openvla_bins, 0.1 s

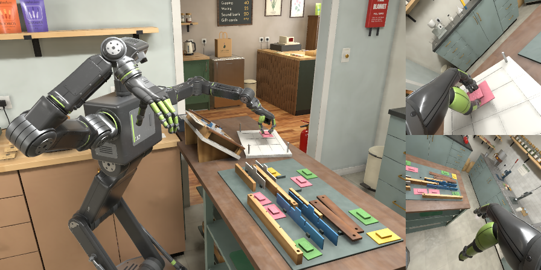R -128 -29 886, 3 93 37, 91 13 -39, 96, tips 15 -12 123, 21 106 124, 4 106 125, -13 107 122, -28 104 102. L 337 -20 1685, 4 93 36, -100 7 -7, 21, tips 15 -27 124, 23 -64 125, 6 -63 125, -11 -43 56, -22 -42 51. Base. Camera 687, -3 -93 -36

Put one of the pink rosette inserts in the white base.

128 128 128 128 128 128 255 128 128 128 128 128 128 128 128 128 128 128 128 128 128 128 125 124 147 128 131 129 17 128 128 128 128 128 128 128 128 128 128 128 128 128 128 128 128 128 128
